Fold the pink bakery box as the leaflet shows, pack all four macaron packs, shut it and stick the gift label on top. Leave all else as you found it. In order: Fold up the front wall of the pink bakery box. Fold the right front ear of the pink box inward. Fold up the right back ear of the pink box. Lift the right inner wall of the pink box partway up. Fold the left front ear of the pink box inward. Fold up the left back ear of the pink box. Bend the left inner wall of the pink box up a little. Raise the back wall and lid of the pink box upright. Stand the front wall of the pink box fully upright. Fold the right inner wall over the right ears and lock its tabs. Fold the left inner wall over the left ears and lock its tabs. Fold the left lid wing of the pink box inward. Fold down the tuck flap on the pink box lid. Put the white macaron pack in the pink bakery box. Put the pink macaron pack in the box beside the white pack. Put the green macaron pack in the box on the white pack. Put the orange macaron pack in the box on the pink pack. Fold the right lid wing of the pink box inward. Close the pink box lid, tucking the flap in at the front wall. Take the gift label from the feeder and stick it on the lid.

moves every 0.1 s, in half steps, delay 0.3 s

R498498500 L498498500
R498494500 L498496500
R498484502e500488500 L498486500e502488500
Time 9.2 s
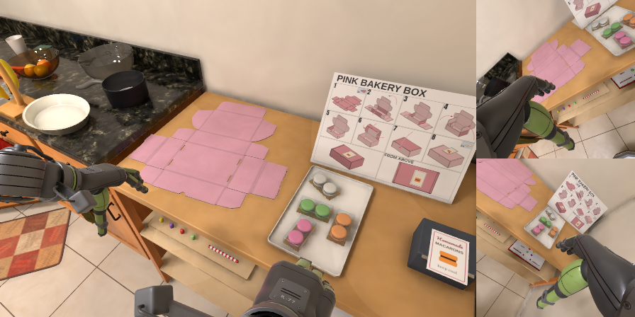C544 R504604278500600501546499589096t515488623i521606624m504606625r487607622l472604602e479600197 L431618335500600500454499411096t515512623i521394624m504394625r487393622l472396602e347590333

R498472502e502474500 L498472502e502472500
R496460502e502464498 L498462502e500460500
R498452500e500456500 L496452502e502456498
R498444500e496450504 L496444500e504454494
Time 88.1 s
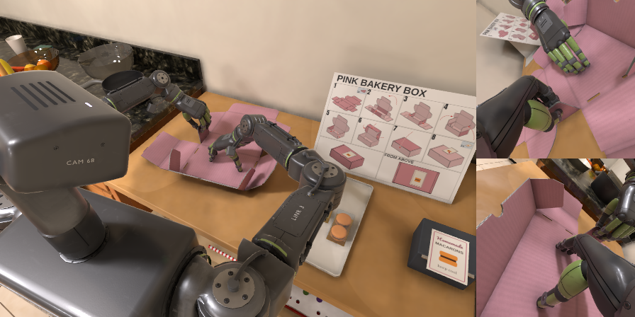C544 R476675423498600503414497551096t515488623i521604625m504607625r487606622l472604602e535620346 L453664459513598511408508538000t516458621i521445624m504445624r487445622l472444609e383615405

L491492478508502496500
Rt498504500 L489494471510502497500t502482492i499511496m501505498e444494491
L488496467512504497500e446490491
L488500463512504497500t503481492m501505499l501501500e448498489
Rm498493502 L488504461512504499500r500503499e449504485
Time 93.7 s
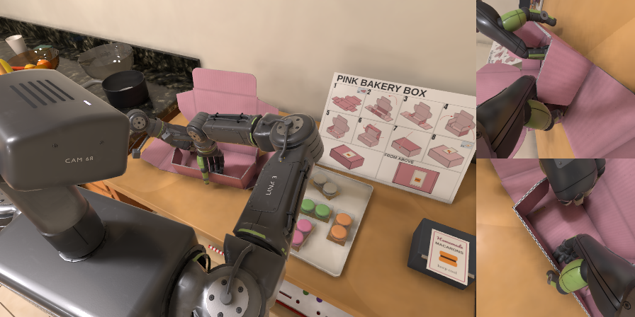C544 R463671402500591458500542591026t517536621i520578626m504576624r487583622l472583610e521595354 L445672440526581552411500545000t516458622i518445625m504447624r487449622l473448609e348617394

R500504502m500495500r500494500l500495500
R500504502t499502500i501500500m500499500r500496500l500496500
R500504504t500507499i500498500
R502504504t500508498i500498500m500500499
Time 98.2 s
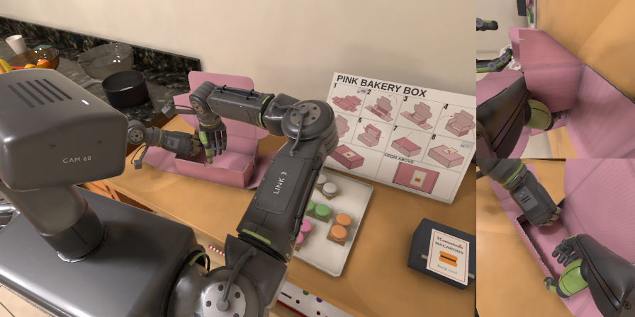C544 R470647406502595467490533594044t515519624i522581625m504576625r487575622l472577610e528583347 L447673439534570563412500548000t515457622i516445625m504447624r487450621l473448609e345618392

R619488484531470512500t500501500e591550395
R623494478529470512500e580562392
R627500476525470511500e563566395
R630506473521470513500e545564408
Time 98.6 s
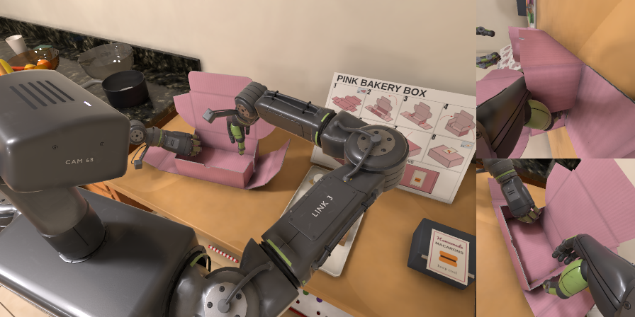C544 R492639406500600496466503594046t515516624i521577625m504578625r487578622l472580609e551587328 L447673439534570563412500547000t515457622i516445625m504447624r487450621l473448609e345618392

R623514474521472513500e530560423
R609518476521472513500
R577532486521472515500 Lt498484493r501502500
R542550496521474517500
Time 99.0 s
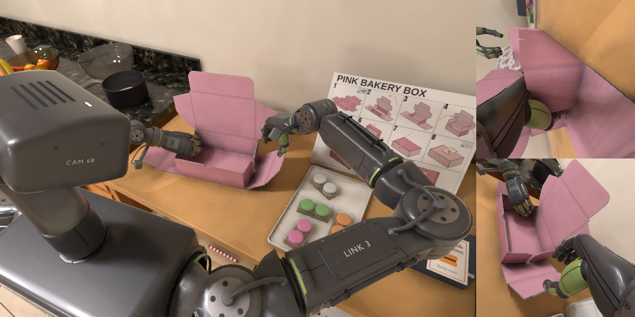C544 R522639401487598516445479581046t515517624i521577626m504577625r487578622l473579609e566604302 L447673439534570563412500547000t515457622i516445625m504447624r487450621l473448609e345618391

R516564505521476519500
R502568508521476521500 L496512502r500500499
R496554508517482517500
R496530504510490508500
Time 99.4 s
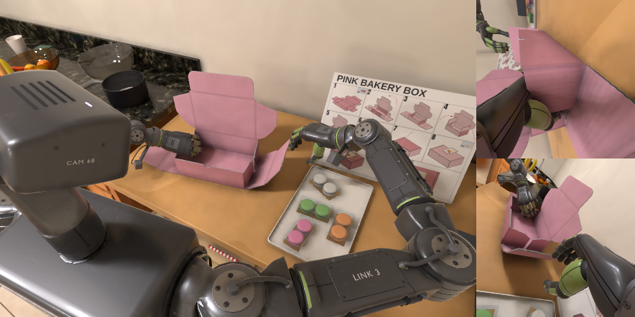C544 R536648399471592527435460565046t515517624i521577626m504577625r487578622l473579609e566617298 L447673439534570563412500548000t515457622i516445625m504447624r488451622l473448609e345618391

R496510502
R498500500500498500500
R498498500
hold
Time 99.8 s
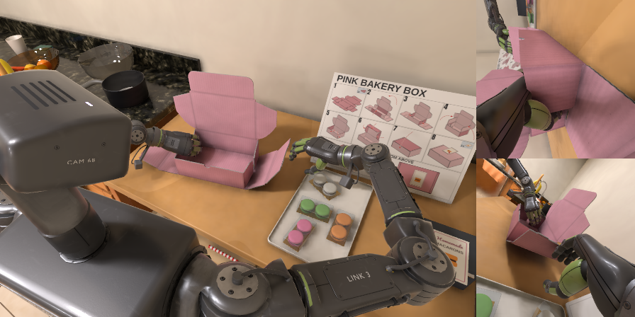C544 R536657400459585533433447552046t515517624i521577626m504577625r487578622l473579609e564625301 L447673439534570563412500548000t515457622i516445625m504447624r488450621l473448609e345618391

hold
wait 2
R498500504
hold
hold
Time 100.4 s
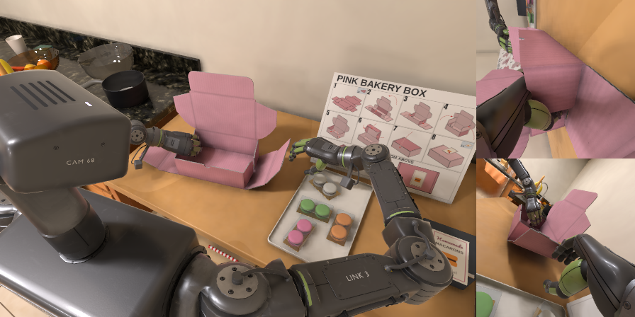C544 R535657400458585532433447552046t515517624i521577626m504577625r487578622l473579609e564625301 L447673439534570563412500547000t515457622i516445625m504447624r488450621l473448609e345618391

hold
R471504519504490504500t500495500i500505500m500504500r500504500l500504500e485526527
R444510537507482510500
R430512542509478512500m500504500l500504500e462546568
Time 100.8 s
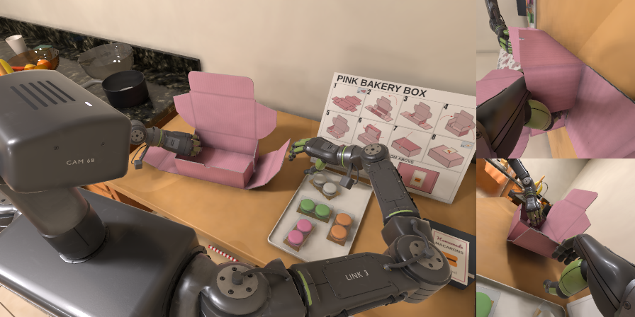C544 R535657401458585532433447552046t515517624i521577626m504577625r487578622l473579609e564625302 L447673439534570563412500547000t515457622i516445625m504447624r488450621l473448609e345618391

R432504539511478511500i500501500e461538562
R428496528513482511500e466534548 Lr500499500
R429486522516488509500e471532529
R431482519518498505500e482530507 Lt497484494r500502499
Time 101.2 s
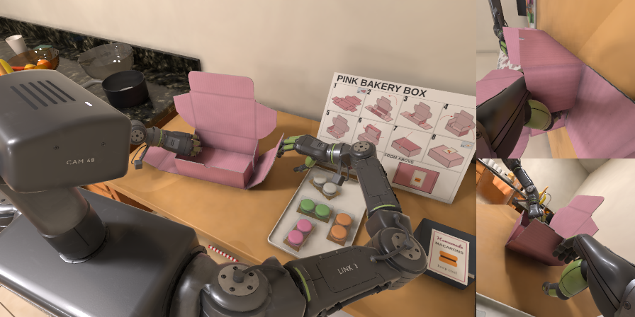C544 R526659407450581531431441542054t515512624i521582626m504581625r487581622l473583609e559632311 L447673439534570563412500547000t515457622i516445625m504447624r488450621l473448609e345618391

R433480517518508501500
R445488513514514495500
R455496512512514493500
R457502510512514491500i500503500
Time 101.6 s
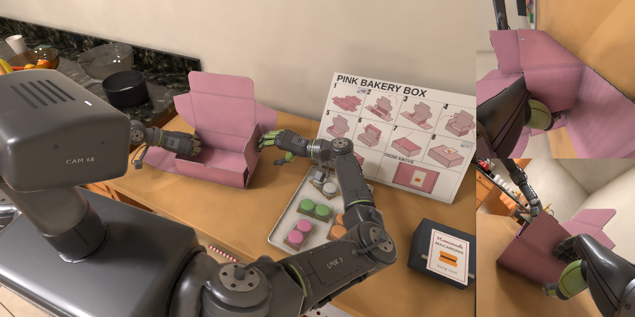C544 R511657413442574535431433528055t515512624i521581626m504582625r487582622l472584609e553639318 L447673439534570563412500547000t515457622i516445625m504447624r488450621l473448609e345618391

R459506510510512491500t500501500i501500500r500498500l500498500
R472510507505508484500t500506500i500497500m500499500
R484516503497502476500t500509500i500494500m500498500r500496500l500496500
R494518502491500474500t500511499i500493500m500497500l500497500
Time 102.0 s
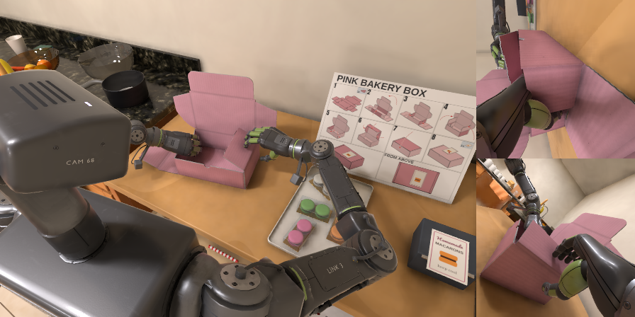C544 R501655416450572548431434528054t515512624i521580625m504582625r487582622l472584609e553641315 L447673439534570563412500547000t515457622i516445625m504447624r487451621l473448609e345618392

R496520500491500474500t500505500i500496500m500498500r500495500l500495500e511458515
R496518500491500472500t500504500i500494500m500497500r500494500l500494500
R496518500491498472500m500496500r500494500l500494500 Lt497484493r501500500
R494518500493498474500t500503499i501494499m500496500r500495500l500495500
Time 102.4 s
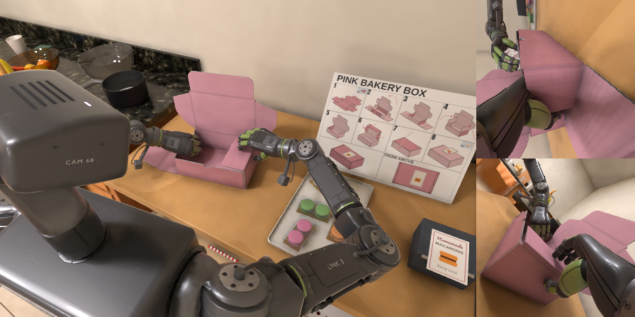C544 R497658417463579549423445531044t515520624i520578625m504580625r487578622l472580609e554637317 L447673439534570563412500547000t515457622i516445625m504447624r487450621l473448609e345618392

R496518500493500474500t500504499i501495499m500496500r500496500l500496500
R498518500493500474500i500495499l500497500
R498518500493498472500t501503500i500496500m500498500r500498500
R496516500493498472500t501504500i500496500m500498500l500498500
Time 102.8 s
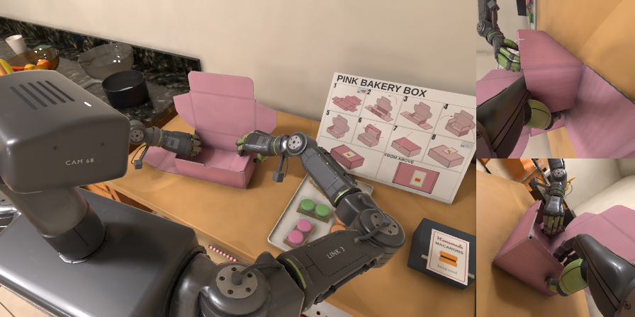C544 R497663417479587544413463533036t515523624i520574625m504576625r487571622l472573609e555629321 L447673439534570563412500547000t515457622i516445625m504447624r488450621l473448609e345618392

R496516498493498474500t501501500i500498500m500499500r500498500
R498516498493498474500t500501500i500497500m500498500r500498500l500498500
R500514500493498476500i500497500r500498500l500498500 Lt498484493i503518492m500505497r499500500
R506512502499500484500t500501500
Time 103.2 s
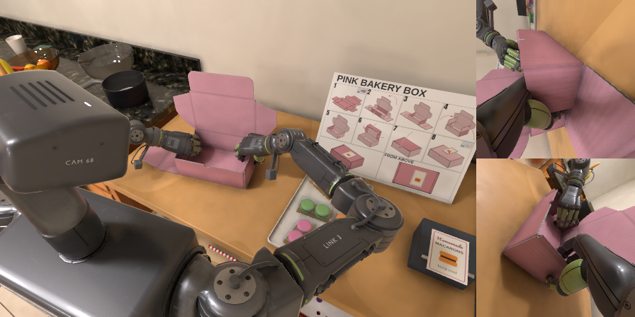C544 R497667417500592539407485534029t515527623i521570625m504573625r487568622l472570609e554622326 L447673439534570563412500547000t515457622i516445625m504447624r488450621l473448609e345618392

R512512503502500492500t500503500i500495500m500499500e500492502
Rt500504499i500494499
Rt500504499m500499500r500498499
R508504500t500504499i500493499
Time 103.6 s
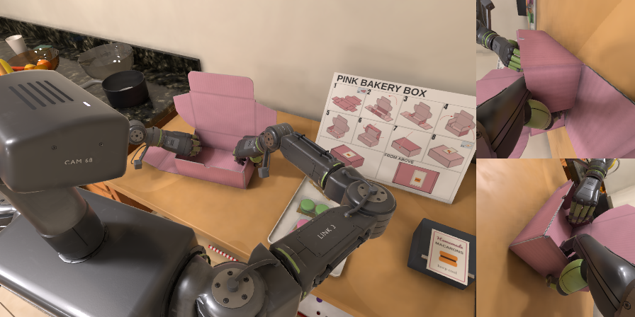C544 R498670417513592536406500533028t515528624i521571625m504571625r487566622l472568609e552618329 L447673439534570563412500547000t514457622i516444625m503447624r487450621l473448609e345618392

Rt500504499i500492498m500498499
hold
R506502500504502498500t501512496i500488497m500497499r500498499
R506500498510502497500t501513496i500488497m500497499
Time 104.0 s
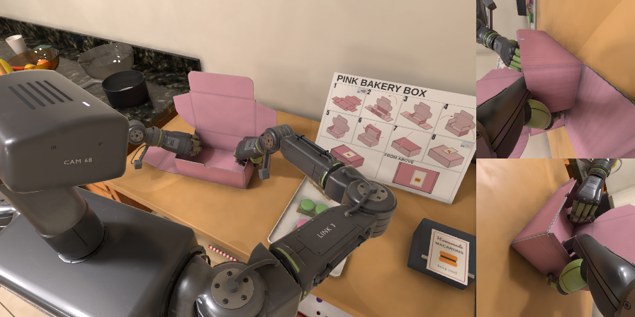C544 R498670417513592537406500533025t515531623i521571626m504570625r487566621l472568609e552618329 L447673439534570563412500547000t514457622i516444625m503447624r487450621l473448609e345618392

R506496498514500495500t502515495i499486497m500495499l500498500
R504492498516500495500t502515495i499485497m500495499r500498500
R502492500518500495500t502515495i499484496m500495499l500498500 Lt497485493m501505498r501502499
R502492500518500495500t502516495i499484496m500495499r501497500l500498500
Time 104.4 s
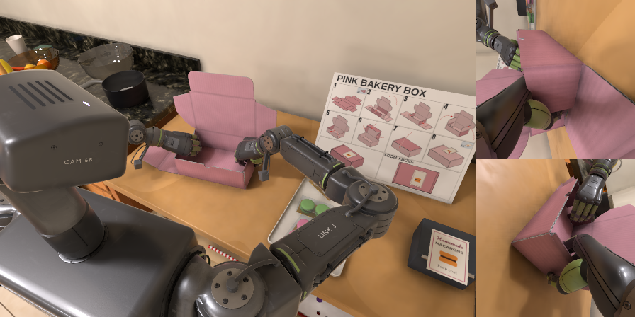C544 R499671417515590541406501534020t515534622i522569625m504569624r487565621l472568609e554618328 L447673439534570563412500547000t514457622i516444625m503447624r487450621l473448609e345618392

R502496500520500493500t503518494i499484496m500494499r501496499l500498500
R502500500520502493500t503519493i499483495l501498500
R502506500520502493500m500494498l501497500
R500512500520500493500t503520492i499483495m500494498r500497499
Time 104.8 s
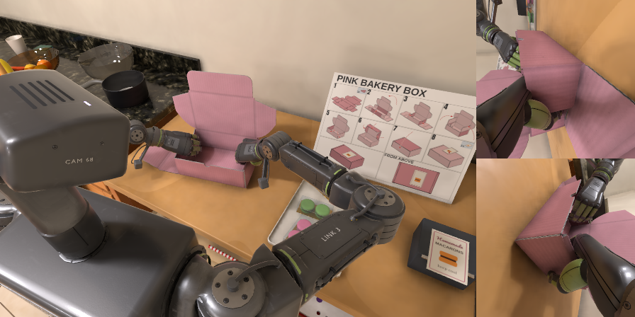C544 R499669417519583552406501533016t515535622i521567625m504566624r488564621l472565609e555619325 L447673439534570563412500547000t514457622i516444625m504447624r488450621l473448609e345618392

R500518500520500495500t504523490i499482494m500494498
R500524500516500495500t503519493i499485496r500498500 L498512498502502500500
R500530498512500495500t503523490i499486495 Lt498484493r499500500
Rt502527488i499485494m500496498r500498500
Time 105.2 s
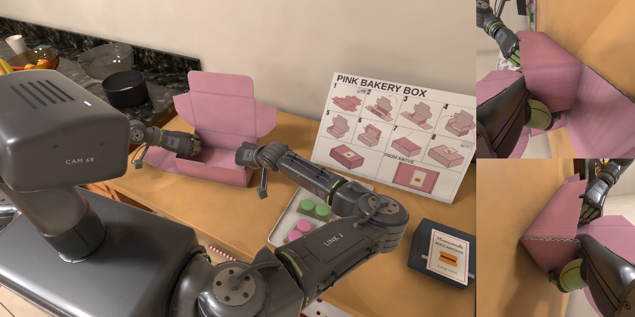C544 R499671418523575562406501534013t515536622i522564625m504564624r488562621l473562609e556622323 L447673439534570563412500547000t514457622i516444625m504447624r488450621l473448609e345618392

R502524498t503528486i499486494
R500512498t503530486i499485495m500495499r500498499l500498500
R500500498t503530485i498485494r500498500 Lr501502499
R498488498
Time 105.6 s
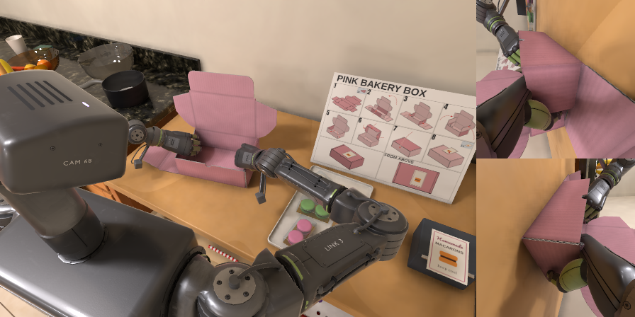C544 R499671418525571566407501536007t516536622i521557624m504559623r488560621l473562609e556624321 L447673439533570563412500547000t514457622i516444625m504447624r487450621l473448609e345618392

R498482500
R498480500r500497499
hold
R500490498
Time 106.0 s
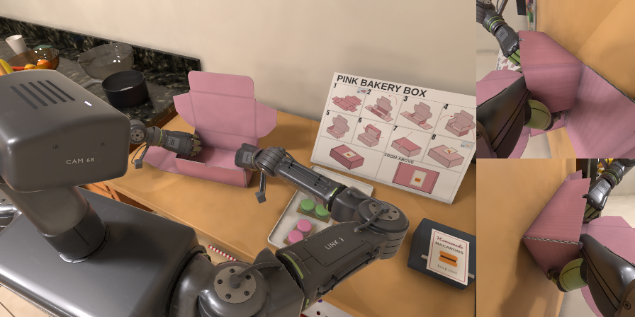C544 R500670418526571565407502536005t516538622i520557624m504558623r488558621l473560609e556624321 L447673439534570563412500547000t514457622i516444625m504447624r488450621l473448609e345618392

Lt498485493r500500501
hold
hold
R500502498t500516494i501492497m500498499r500499500 Lr500503499
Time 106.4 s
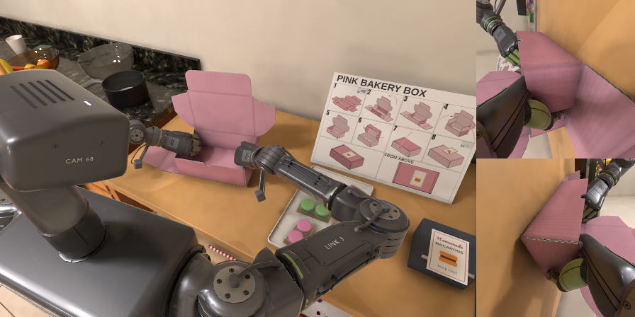C544 R499668418527570566407502536005t517537622i519557624m504558623r488558621l473560609e557623321 L447673439534570563412500547000t514457622i516444625m504447624r488451620l473448609e345618391

R500508498t499500500i500499500m500499500r500499500
R500510498t500498500i500502500m500502500r500502500l500502500
R500512498t500498499i499503500m500504500r500504500l500504500 Lr501500500
R502516498
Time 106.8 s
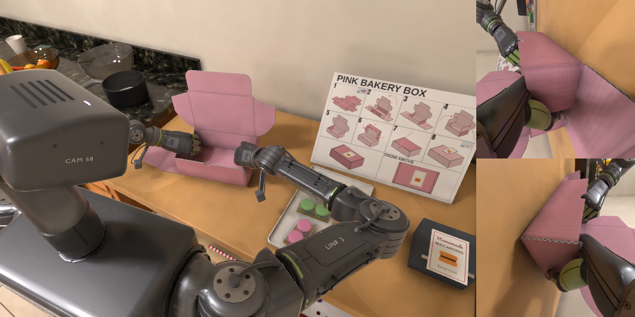C544 R499669418526570566407502535006t518537623i520557624m504558623r488558621l473560609e557624321 L447673439534570563412500547000t514457622i516444625m504447624r487451621l473448609e345618391

R502522498
R502530496t500501500m500499500 Lt498485494r500502499
R504536496502500498500
R504536496i500499499
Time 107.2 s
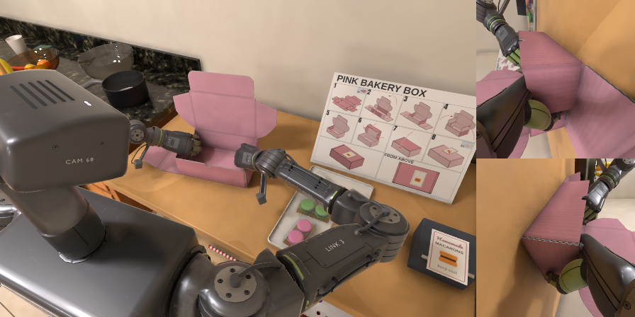C544 R499670418525569568406500534014t517532623i519561625m504562623r488562621l473563609e557625321 L447673439534570563412500547000t514458622i516445625m504447624r488451622l473448609e345618392

R506532496t500504499
R506522498498498498500e502498498
R508512498494498502500t501505499e502482504
R506502500492500504500t500500501i501504501m500503502r500499500 Lt498484493r500501500
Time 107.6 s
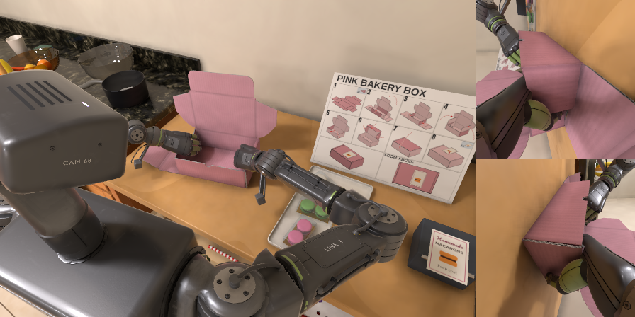C544 R498671418524570567406500534015t516530623i519561624m504560623r488562621l473564609e556626321 L447673439534570563412500547000t514458622i516445625m504447624r488451621l473448609e345618392

R506492500492500504500t500505499i501501500m500502501r500497500l500498500
R504492498t501515495i501493498m500498499
Rt503527488i500485495m501493497 Lr500499500
R498498498500500500500t503530486i500484495m501492497r500495498
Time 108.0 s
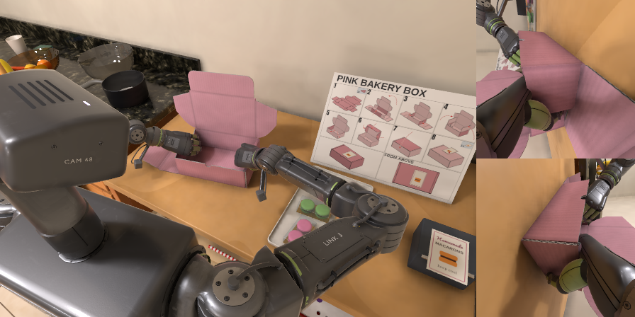C544 R499671418523575562406501534016t516531624i520563624m504562625r488562621l473564609e556621323 L447673439534570563412500547000t514458622i516445625m504447624r487451622l473448609e345618392

R496496498t503528487m500494498r500496499l500498500
R494490498i500488496m500494499 Lt498485494r500502499
R494488500t503528486i499486495m500493498l500497500
R496488500504498500500t503529485i499485494m500492497r501496499l500497500
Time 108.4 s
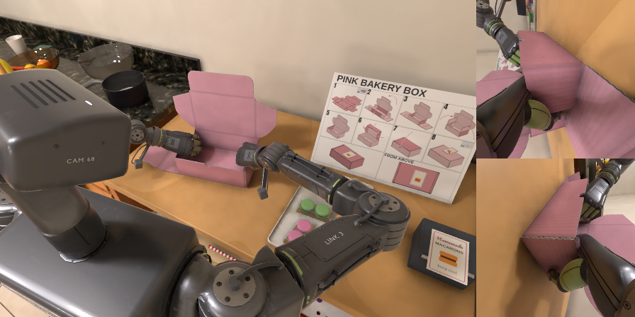C544 R500671418523576560406501534004t516539622i521557623m505558623r488559621l473562609e556620323 L447673439534570563412500547000t514458622i516445625m504447624r487450622l473448609e345618392

R496488500506498498500t503530485m500491497l500497500
hold
R498494500504500500500r500496498
Rl501498499
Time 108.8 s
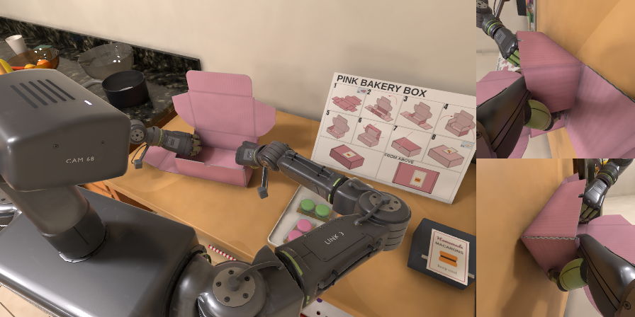C544 R500669418523576561406501534004t516538622i521557624m504558624r488558621l472559609e557619323 L447673439534570563412500547000t514458622i516445625m504447624r487451621l473448609e345618392

hold
Rt503528487i499488495m501493496r500497499
R498500500512500499500t502521491i499492497m501495497r500498499l500499500 Lr500499500
R500506500520500495500t501517494i499494498m500496498
R500516500518498495500t500514495i499496499m500497498r500499500 Lm500504498r501501500
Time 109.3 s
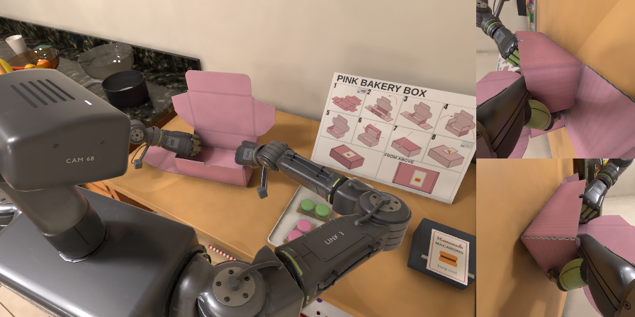C544 R499669418523575562406501534003t516538623i521556624m504557624r488558621l473558609e557619323 L447673439534570563412500548000t514458622i516445625m504448624r487451621l473448609e345618391

R498522500514498497500t498512496i500497499m500497499
R498520498t496510496i500499499m500498499
R500520498t497511496i500498499m500499500
Rt498510497
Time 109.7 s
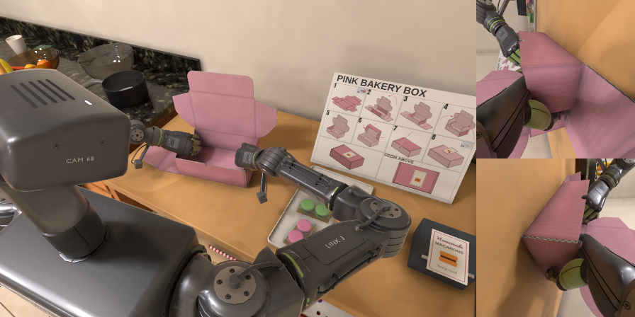C544 R500670418525569568406501534005t519537624i521556624m504557624r487558621l473557609e557623321 L447673439534570563412500547000t514458622i516445625m504447624r487451621l473448609e345618392

Rt499509497i500499500
hold
R502520498t499505499m500499500
R504526498t500501500i500500499m500501500
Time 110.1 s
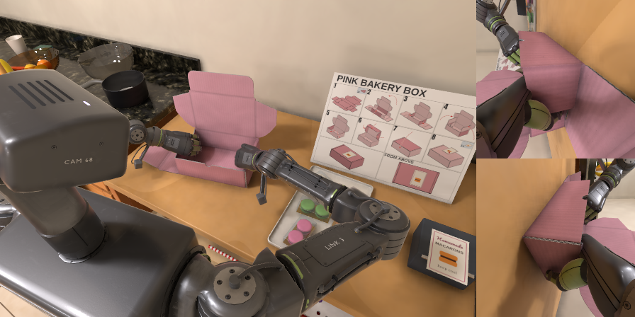C544 R499670418525569568406500534006t518535624i521556624m504557624r487557621l473557609e557624321 L447673439534570563412500547000t514458622i516445625m503448624r488451622l473448609e345618392

R504532496t500498500i500502500m500502500r500502500l500502500
R506540496
R506544496i500501500
R508546496506500494500i500499500
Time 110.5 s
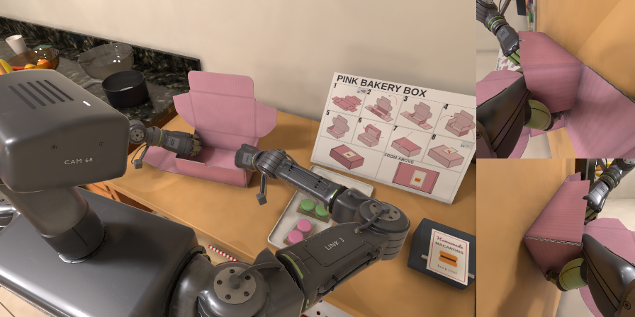C544 R499670418524569568406500534008t518534624i521556623m504557624r487557621l473557609e557624321 L447673439534570563412500547000t514458622i516445625m503448624r488451622l473448609e345618392

Rt501502499i500499500
Rt501504499
R512542497
Rt502505499
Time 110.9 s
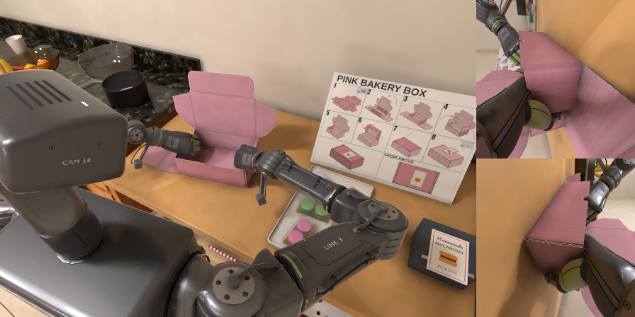C544 R498671418524569568406499534012t517530624i521557623m504559624r487559621l473559609e556624321 L447673439533570563412500547000t514458622i516445625m503448624r488451622l473448609e345618392

Lt499484494r500500499
R510530497508500496500t501493500i500512501m500513501r500510500l500512500 L498508500500500500500t500491497i503511496m500502499
R508510496502500498500t500477500i500526502m500525501r500524500l499523501 L494500500496496502500t500499500i500501500m500501500r500501500
R506496496496498500500t499468499i500529501m500523501r500523501l500529500 L490494501492494504500t500502500i499498500m500498500r500499500l500498500
R506494498490498503500t498479499m500517500l500517499 L488488501490494505500t499504500i499496500m500496500r500497500l500495500
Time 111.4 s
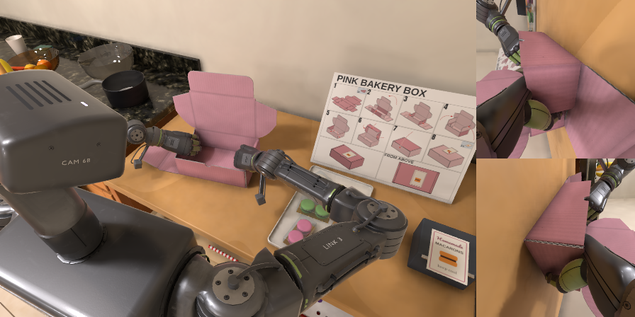C544 R498672418524570567406500534012t517531624i521557624m504559624r487559621l473560609e556624322 L447673439533571563412500547000t514458622i516445625m503447624r488450621l473448609e345618392

R506496496484500505500t498493500i500509500m500509500r500510500l501507499 L486476495492494504500t500510500i499491499m500488500r500487500l500487500
R502498496478500505500e493466520 L485462481494494502500t500526501i500481500m499476501r499470499l500479501
R500496498476500507500l500501500 L484450467496496502500t501525501i502480500m500481500r500471500l500477500e479474487
R498496498474500507500l500503499 L480436457i502484501r500482500l500483500e471466480
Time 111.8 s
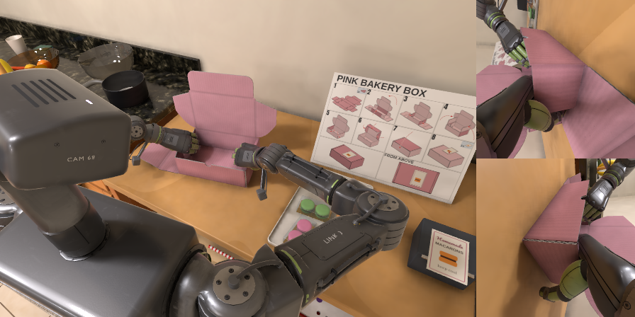C544 R499672418522578558406501534070t516503624i521588625m504587625r487585622l472588609e556619324 L444671440527576559410500543007t514463623i516440625m503442625r488445622l473443609e344616391

R498496500472500509500r500501500 L476430457494496498500i504492501m501493500l500489499
R494498502472500509500 L472438465482490493500i503497500
R494498502474502507500 L469442482471482486500t500501501
R494500502480502505500 L464448496461474482500i501500500
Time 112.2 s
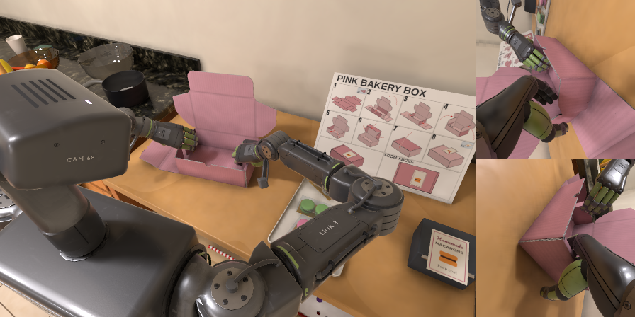C544 R499672417519588544406503534070t515504625i521589626m504589625r487589622l473590609e554614327 L440660433526578558409500541050t515487624i518420625m503423625r487418622l473420610e339611388

R494498502488500503500 L460458508457472480500
R494498500494500502500 L451472520457476478500
R494498498 L440492533459482474500
R496498500 L430512546461486472500
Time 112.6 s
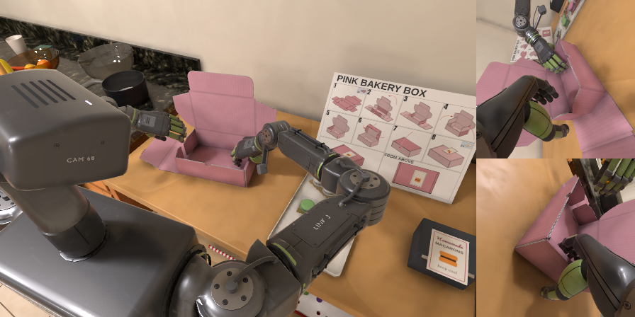C544 R498672418514595528406504534070t515504625i521589626m504589625r487590622l473592608e550614333 L433649430527587542405518524055t515489625i521418625m503419625r487417622l473416609e332608382

R494498500 L421530558464490468500
R494498502 L414544570468494464500
R496500500 L425544564476498469500
R498502500 L450530544485500479500
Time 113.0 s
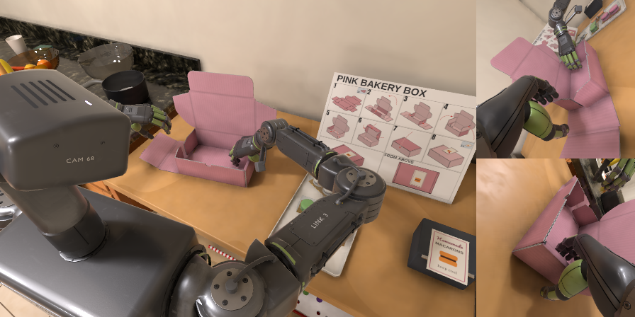C544 R496672418514595527406505534070t515504625i521589626m504589625r487590622l473592608e549614334 L419649437540590519408540504055t515488625i521418626m503419625r487417622l473416609e328610377

R500506498 L477512519493500490500e515528511
R500510496 L492502504e508516506
R500514494
R500518496
